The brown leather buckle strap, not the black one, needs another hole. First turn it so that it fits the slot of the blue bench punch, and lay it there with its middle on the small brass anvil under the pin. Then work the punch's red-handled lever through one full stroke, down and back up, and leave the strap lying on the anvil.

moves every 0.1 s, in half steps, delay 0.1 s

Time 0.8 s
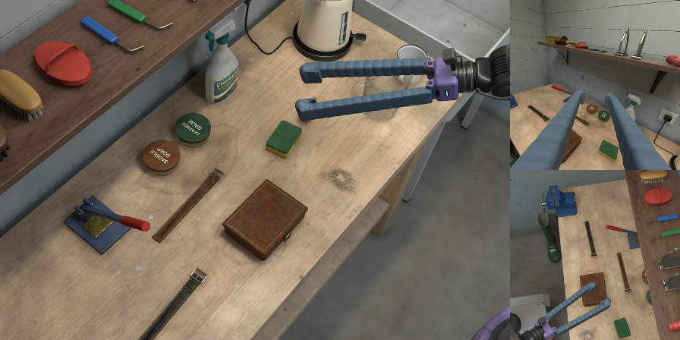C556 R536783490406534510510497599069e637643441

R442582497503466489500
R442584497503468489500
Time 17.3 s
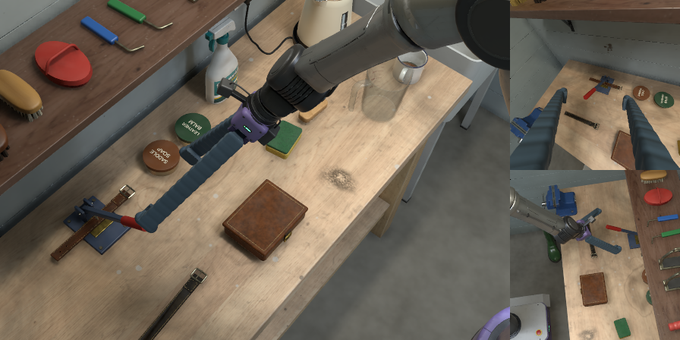C556 R465798437443582499533525591190e579628394

R502498499
hold
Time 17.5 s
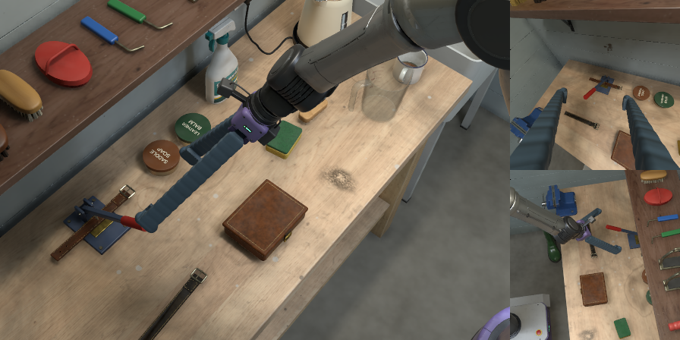C556 R465798437443582499533525591190e579628394

hold
hold
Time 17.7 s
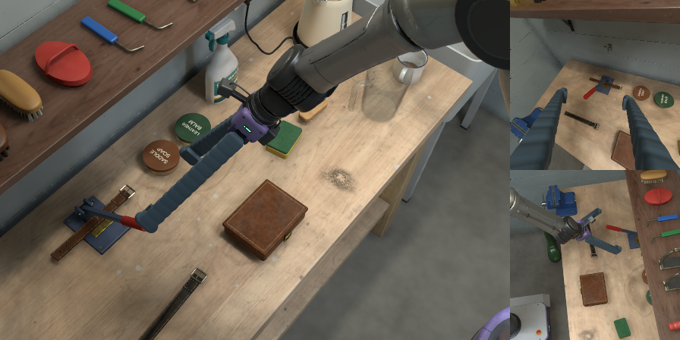C556 R465798437443582499533525591190e579628394

done
